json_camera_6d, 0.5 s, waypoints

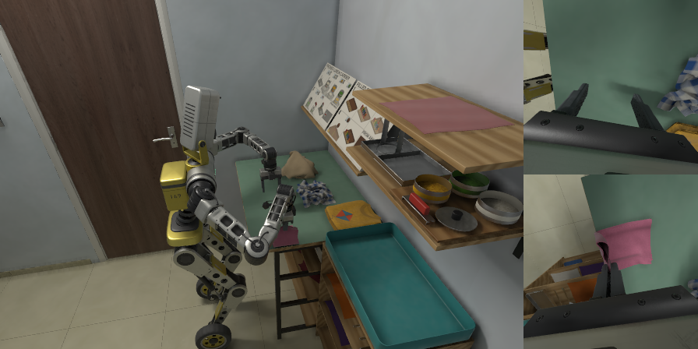R 107 242 1376, 4 81 59, -17 -57 80, 3. L 53 79 1644, 6 89 44, 98 -13 12, 77. Base. Camera 1826, -5 -85 -53
{"right": {"position": [0.107, 0.242, 1.376], "rotation": [-0.985, 0.131, -0.113, -0.169, -0.572, 0.803], "gripper": 0.003}, "left": {"position": [0.053, 0.079, 1.644], "rotation": [-0.162, -0.431, 0.888, 0.985, -0.127, 0.118], "gripper": 0.077}, "base": [0.000, 0.000, 0.000]}

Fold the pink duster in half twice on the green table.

{"right": {"position": [0.103, 0.236, 1.407], "rotation": [-0.985, 0.133, -0.112, -0.157, -0.404, 0.901], "gripper": 0.005}, "left": {"position": [0.051, 0.079, 1.655], "rotation": [-0.150, -0.307, 0.940, 0.985, -0.134, 0.113], "gripper": 0.077}, "base": [0.000, 0.000, 0.000]}
